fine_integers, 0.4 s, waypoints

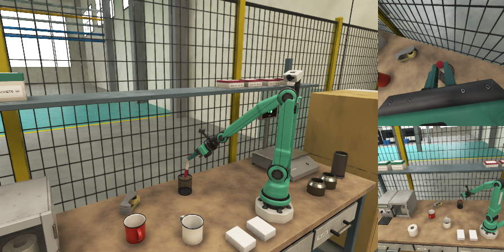R 434 37 216, 78 7 -62, 8 -100 0, 15. Camera -79 1039 678, 45 -86 -25, -89 -46 0
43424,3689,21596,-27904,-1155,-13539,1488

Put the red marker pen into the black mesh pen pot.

44237,3888,14456,-27916,-1145,-13558,4
